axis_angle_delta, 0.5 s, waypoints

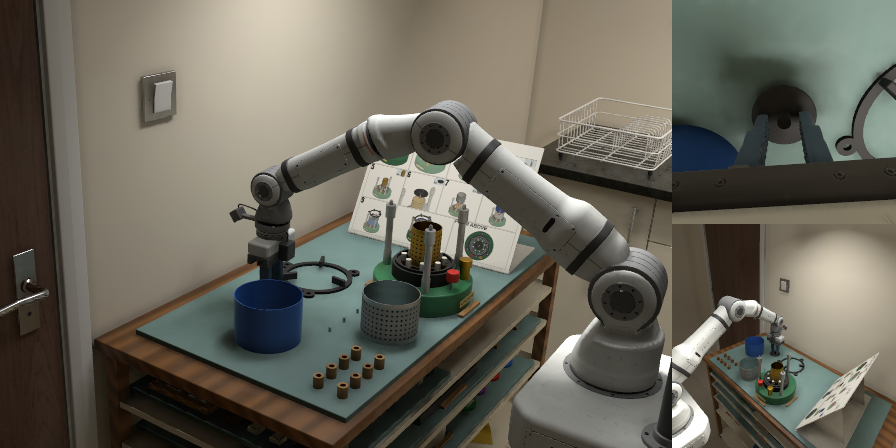R 732 89 44, 0 0 -100, 11 -99 0, 30. Base. Camera -226 1359 815, 50 -79 -36, -83 -55 5

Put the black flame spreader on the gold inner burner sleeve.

position: -0.1 0.0 -0.6; rotation: 0.10 -0.73 -0.67 0.8; gripper: 0.0
base: 0.1 0.0 0.0
